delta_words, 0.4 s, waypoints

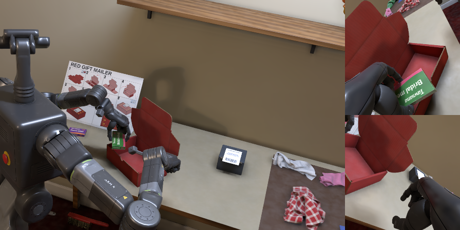R 85 963 1269, 10 98 19, 42 -21 88, 23, tips 15 21 124, 15 73 125, 6 44 74, -10 40 66, -22 39 59. L -121 975 1511, -1 100 -1, -99 -1 -12, 33, tips 15 -13 124, 15 -79 125, 6 -45 63, -10 -43 56, -22 -41 51. Base. Camera 1114, 6 48 87, 99 -12 0

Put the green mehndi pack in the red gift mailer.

R right 1 ccw 1 open 1t500500500i500500500m500500501r500501499l500500500 L right 80 down 40 near 10 tipaway 1 ccw 31 close 15t501488499i501511499m500500500r500500500l500500500 B500500500
